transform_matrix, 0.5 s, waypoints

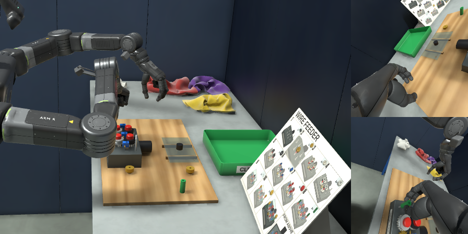R 443 115 127, 0 0 -100, 39 92 0, 6, tips 15 35 124, 24 57 125, 6 56 125, -10 42 56, -22 42 51. L 611 285 132, 0 0 -100, -88 47 0, 34, tips 15 -23 125, 24 -71 125, 6 -71 125, -10 -40 66, -21 -39 59. Base. Camera 340 -1445 762, 19 91 -38, 98 -18 8
right matrix: -0.920 0.393 -0.002 0.443 0.393 0.920 0.000 0.115 0.002 -0.001 -1.000 0.127; gripper: 0.006; thumb: 0.015 0.035 0.124; index: 0.024 0.057 0.125; middle: 0.006 0.056 0.125; ring: -0.010 0.042 0.056; little: -0.022 0.042 0.051
left matrix: -0.475 -0.880 0.001 0.611 -0.880 0.475 -0.001 0.285 0.001 -0.002 -1.000 0.132; gripper: 0.034; thumb: 0.015 -0.023 0.125; index: 0.024 -0.071 0.125; middle: 0.006 -0.071 0.125; ring: -0.010 -0.040 0.066; little: -0.021 -0.039 0.059
base: 0.000 0.000 0.000

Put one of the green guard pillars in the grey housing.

right matrix: -0.915 0.404 -0.004 0.443 0.404 0.915 0.001 0.115 0.004 0.000 -1.000 0.115; gripper: 0.000; thumb: 0.016 0.047 0.119; index: 0.022 0.050 0.123; middle: 0.005 0.049 0.122; little: -0.021 0.041 0.051
left matrix: -0.475 -0.880 0.001 0.612 -0.880 0.475 -0.002 0.285 0.001 -0.002 -1.000 0.132; thumb: 0.015 -0.023 0.124; middle: 0.007 -0.071 0.125; ring: -0.010 -0.040 0.065; little: -0.021 -0.039 0.060
base: 0.000 0.000 -0.001
